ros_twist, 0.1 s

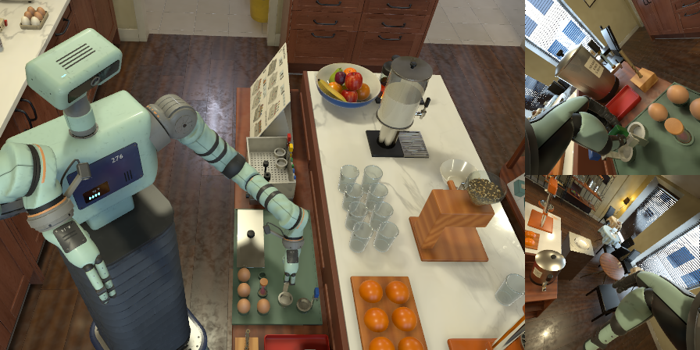R 432 -183 736, 0 0 -100, 100 0 0, 81, tips 13 -10 103, 18 89 104, 3 90 105. L 436 328 150, 0 0 -100, -80 60 0, 8, tips 13 -27 104, 18 -48 105, 4 -48 105. Base. Camera 880 -260 1420, -47 47 -74, 66 75 5

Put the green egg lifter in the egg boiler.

right_twist: {linear: {x: 0.000, y: 0.000, z: 0.000}, angular: {x: 0.00, y: 0.00, z: 0.00}}
right_gripper: {position: 0.081}
right_thumb: {thumb_x: 0.000, thumb_y: 0.000, thumb_z: 0.000}
right_index: {index_x: 0.000, index_y: 0.000, index_z: 0.000}
right_middle: {middle_x: 0.000, middle_y: 0.000, middle_z: 0.000}
left_twist: {linear: {x: -0.137, y: 0.142, z: 0.082}, angular: {x: 0.01, y: -0.02, z: -0.54}}
left_gripper: {position: 0.000}
left_thumb: {thumb_x: 0.000, thumb_y: 0.000, thumb_z: 0.000}
left_index: {index_x: 0.000, index_y: 0.000, index_z: 0.000}
left_middle: {middle_x: 0.000, middle_y: 0.000, middle_z: 0.000}
cmd_vel: {linear: {x: 0.000, y: 0.000}, angular: {z: 0.00}}
